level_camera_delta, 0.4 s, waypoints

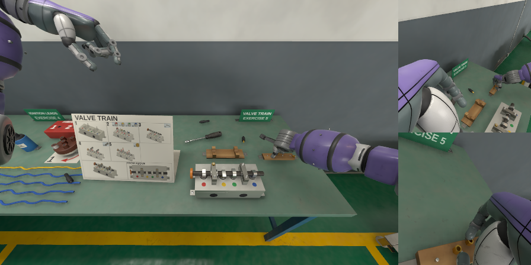R 391 543 433, 3 100 3, 70 -5 72, 11, tips 17 29 106, 17 66 108, 7 43 74, -10 41 66. L -224 87 345, 49 77 -40, -64 0 -77, 25, tips 15 -19 125, 15 -75 125, 6 -43 74, -10 -40 66. Base. Head 0 42. Camera 576, 0 67 74, 100 0 0

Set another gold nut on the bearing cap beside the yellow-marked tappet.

R504524506500498500501t500500500i500500500m500501499r500500500 L500500500500500500499t500500500i500500500m500500500r500500500 B500500500 E500500
